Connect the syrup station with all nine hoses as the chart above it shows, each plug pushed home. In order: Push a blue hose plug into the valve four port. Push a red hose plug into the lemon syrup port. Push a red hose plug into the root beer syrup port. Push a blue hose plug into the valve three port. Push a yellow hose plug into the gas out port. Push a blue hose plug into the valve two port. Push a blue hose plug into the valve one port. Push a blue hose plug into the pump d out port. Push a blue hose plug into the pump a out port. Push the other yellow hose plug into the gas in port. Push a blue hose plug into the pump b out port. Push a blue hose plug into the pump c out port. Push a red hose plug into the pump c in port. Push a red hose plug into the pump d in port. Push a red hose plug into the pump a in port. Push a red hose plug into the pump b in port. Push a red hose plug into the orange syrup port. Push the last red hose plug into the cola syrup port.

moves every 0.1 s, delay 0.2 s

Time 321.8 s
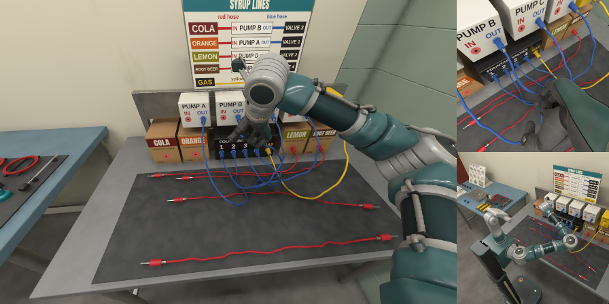C541 R500574345447585502566539564016t517525607i517569608m507544574r490540566l479539560e583551307 E494541

R445500494507483495500e460489516
R445501494507483494500
R446501495508483494500
R447504496508482495500
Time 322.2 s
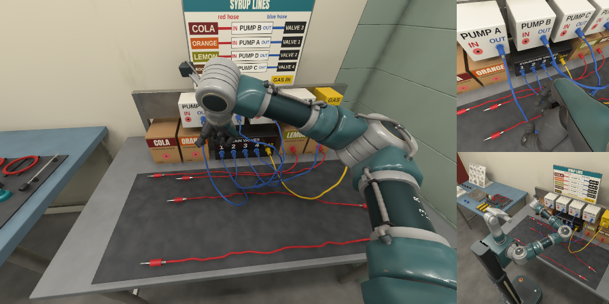C541 R480574343453588498552529580016t517525607i517569608m507544574r490540566l479539560e566547315 E494541

R450509499507482495500
R453515502507483495500
R457524507507483495500e469505503
R462532512507483495500e474510502
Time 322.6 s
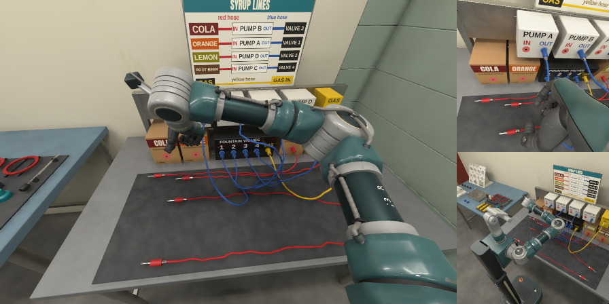C541 R456578342463593496528515595016t517525607i517569608m507544574r490540566l479539560e549547318 E494541

R471540518507485496500e483515501
R479546522506486496500
R485550523505488497500
R489551521505490497500
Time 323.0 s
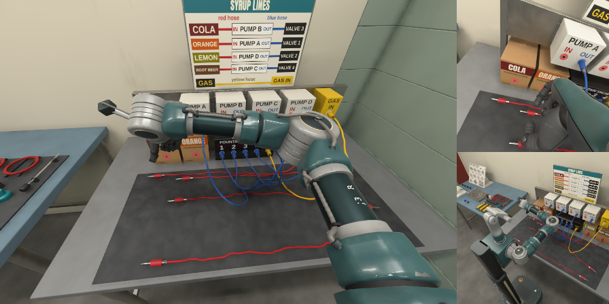C541 R445590348469595497509506599016t517525607i517569608m507544574r490540566l479539560e540552318 E494541

R493555516504492498500e494525499
R499554511503495499500
R516546509501498500500
R532535510
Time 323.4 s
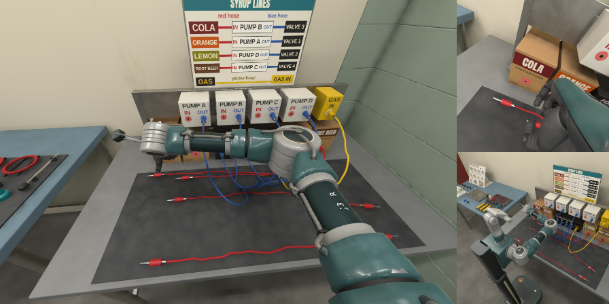C541 R440614356474597498494500600016t517525607i517569608m507544574r490540566l479539560e537563318 E494541

R542522511
R543513510e538503497
R537507509e531498497
R527505507
